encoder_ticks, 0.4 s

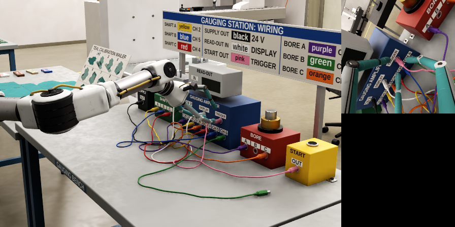R joints 115 61 -93 86 -103 44 22, 846 -317 976, 82 13 -56, -55 -9 -83, 43, tips 0 -28 199, 24 14 199, -24 14 199. Torso joints 185. Base. Camera 98 -1719 1447, 38 88 -28, 92 -40 -1
3358,2747,985,3023,874,2551,2298,43,0,-28,199,24,14,199,-24,14,199,185,0,0,2048

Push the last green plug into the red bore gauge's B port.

3362,2838,1009,3005,969,2620,2166,43,0,-28,199,24,14,199,-25,15,199,185,0,0,2048
